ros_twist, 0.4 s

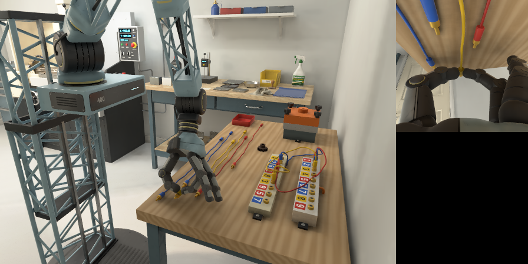R 501 -154 917, 8 -52 -85, 98 -10 15, 5, tips 0 -17 158, 30 105 171, 0 11 161, -30 104 172. Base. Camera 775 -762 1350, -32 88 -35, 94 34 0

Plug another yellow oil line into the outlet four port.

twist: {linear: {x: -0.001, y: 0.000, z: 0.029}, angular: {x: 0.00, y: 0.00, z: 0.00}}
gripper: {position: 0.000}
thumb: {thumb_x: 0.000, thumb_y: 0.000, thumb_z: 0.000}
index: {index_x: 0.000, index_y: -0.012, index_z: 0.006}
middle: {middle_x: 0.000, middle_y: 0.000, middle_z: 0.000}
ring: {ring_x: 0.000, ring_y: -0.017, ring_z: 0.009}
cmd_vel: {linear: {x: 0.000, y: 0.000}, angular: {z: 0.000}}
